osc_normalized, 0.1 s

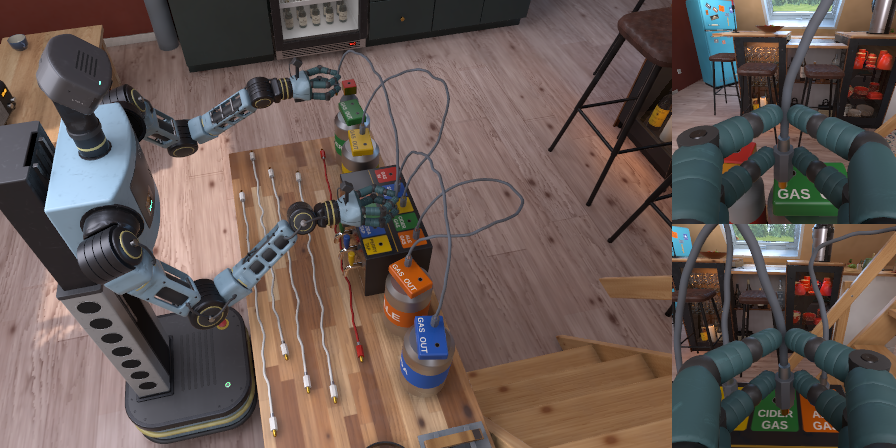R 683 -130 262, 100 0 -2, 0 -100 3, 1, tips 19 -9 129, 19 8 129, -19 13 130, -19 -13 130. L 644 332 297, 99 9 -6, 9 -100 0, 2, tips 18 10 129, 19 -9 129, -19 -13 130, -19 13 130. Base. Camera 399 -929 1206, 11 63 -77, 98 -21 -3

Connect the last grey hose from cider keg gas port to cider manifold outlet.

[0.061, 0.000, -0.030, 0.000, 0.000, 0.000, 1.00, 0.000, 0.000, 0.000, 0.000, 0.000, 0.000, 0.000, 0.000, 0.000, 0.000, 0.000, 0.000, 0.062, 0.002, -0.032, 0.000, 0.000, 0.000, 1.00, 0.000, 0.000, 0.000, 0.000, 0.000, 0.000, 0.000, 0.000, 0.000, 0.000, 0.000, 0.000, 0.000, 0.000, 0.000]
